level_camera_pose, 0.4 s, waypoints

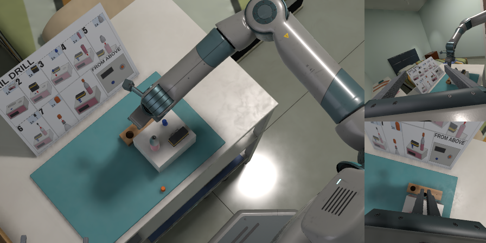R -109 1598 562, -22 96 19, 66 1 75, 10. L -284 1333 155, -1 7 100, 98 21 0, 128. Camera 1721, 1 95 32, 100 -1 0
R473900391478596519566501575010 L429833289499507600598521500128

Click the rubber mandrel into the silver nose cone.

R476879381471595510536501593000
